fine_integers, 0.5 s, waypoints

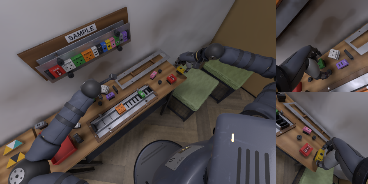R 466 -345 96, 0 0 -100, 98 22 0, 25, tips 15 18 124, 15 72 125, 6 43 67, -10 40 59, -21 40 54. L 590 146 99, 0 0 -100, -100 -6 0, 44, tips 15 -6 124, 15 -87 125, 6 -43 74, -10 -40 66, -22 -39 59. Base. Camera 181 132 711, 41 -25 -88, -54 -84 -2
46578,-34542,9637,19625,24526,-21,2459,1506,1826,12432,1485,7243,12497,638,4328,6693,-971,3990,5932,-2112,3985,5385,58972,14641,9922,22882,-21482,-10,4417,1501,-578,12409,1484,-8659,12495,624,-4331,7436,-978,-4033,6591,-2171,-3946,5927,0,0,0

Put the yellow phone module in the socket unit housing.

46708,-26378,10671,9104,30056,-64,1044,1695,3920,12014,1741,5263,12009,639,4431,6316,-972,4092,5701,-2123,4092,5162,61937,20182,7553,22863,-21570,-15,4513,1497,-589,12411,1413,-8648,12492,626,-4303,7405,-979,-4038,6602,-2154,-3945,5934,-1,0,-2
